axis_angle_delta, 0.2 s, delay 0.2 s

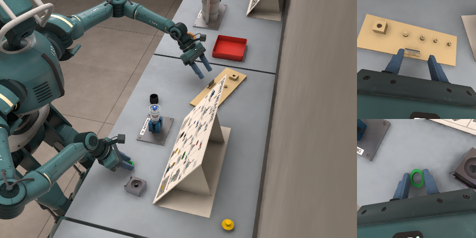R 430 -105 17, 48 37 -80, 60 -80 0, 31. L 602 409 80, 64 -24 -73, -36 -93 -1, 54. Base. Camera 818 -903 1092, -18 69 -70, 97 25 1

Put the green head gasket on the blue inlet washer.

right position: 0.4 1.6 3.8; rotation: -0.06 -0.01 1.00 0.5; gripper: 3.0
base: 0.0 0.0 0.0
